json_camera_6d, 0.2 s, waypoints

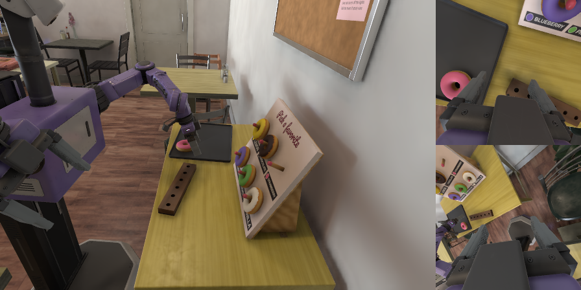R -253 75 415, 33 63 71, -26 78 -57, 94. L -89 5 1091, 30 81 50, 9 49 -86, 94. Camera 658, 5 -86 -50
{"right": {"position": [-0.253, 0.075, 0.415], "rotation": [0.906, 0.000, -0.424, -0.265, 0.780, -0.567], "gripper": 0.094}, "left": {"position": [-0.089, 0.005, 1.091], "rotation": [0.951, -0.302, -0.070, 0.094, 0.495, -0.864], "gripper": 0.094}}

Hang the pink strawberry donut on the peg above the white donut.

{"right": {"position": [-0.253, 0.076, 0.414], "rotation": [0.905, 0.000, -0.425, -0.266, 0.779, -0.567], "gripper": 0.094}, "left": {"position": [-0.118, -0.024, 1.150], "rotation": [0.985, -0.172, 0.028, 0.112, 0.501, -0.858], "gripper": 0.094}}
